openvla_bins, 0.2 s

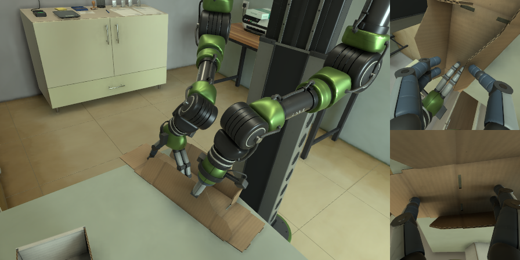R -86 120 843, -20 88 43, 74 42 -53, 126, tips 0 -78 144, 12 78 144, -12 75 146. L 26 130 735, -15 39 91, -56 72 -41, 52, tips 0 35 145, 12 -34 147, -12 -34 147. Base. Camera 592, 9 -83 -56

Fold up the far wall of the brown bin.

128 128 128 128 128 128 255 128 127 129 128 128 128 128 128 128 127 128 127 128 128 128 99 128 128 128 128 128 128 128 128 128 128 128 128
